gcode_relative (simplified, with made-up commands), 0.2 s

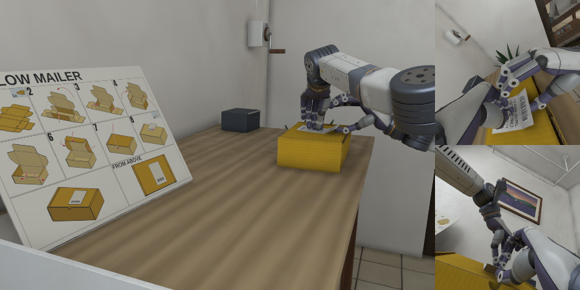R 545 -12 900, 93 20 -31, 33 -11 94, 53, tips 16 14 125, 21 81 126, 4 82 126, -12 84 122, -28 82 111. L 591 -11 873, 3 -10 -99, -26 96 -11, 0, tips 13 -45 123, 20 -51 126, 4 -49 124, -12 -51 122, -28 -90 109. Base. Camera 415 1091 1079, 40 -89 -24, -91 -41 0

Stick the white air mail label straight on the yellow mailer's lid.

T1 G91 G1 X0.3 Y-0.2 Z2.9 A0.0 B0.0 C0.0 S93.6
T1 M100 (thumb) 0.0 -8.1 -2.4
T1 M100 (index) 0.9 5.3 0.0
T1 M100 (middle) -0.1 3.2 0.2
T1 M100 (ring) -0.2 2.3 -0.2
T1 M100 (little) 1.5 1.0 -0.4
